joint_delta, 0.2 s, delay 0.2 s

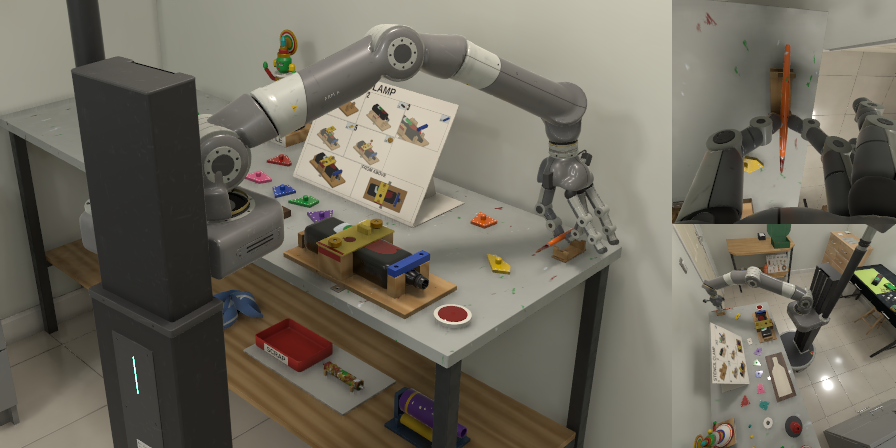R joints 25 63 -14 55 -12 69 45, 683 -414 64, 0 -13 -99, -14 -98 13, 5, tips 0 -15 175, 30 98 175, 0 13 177, -30 108 170. Torso joints 754. Base. Camera -966 -1134 950, 69 57 -45, 63 -78 -1

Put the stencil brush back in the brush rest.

R501544498430494532497495t500523489i500500500m500462477r500500499 B500500500
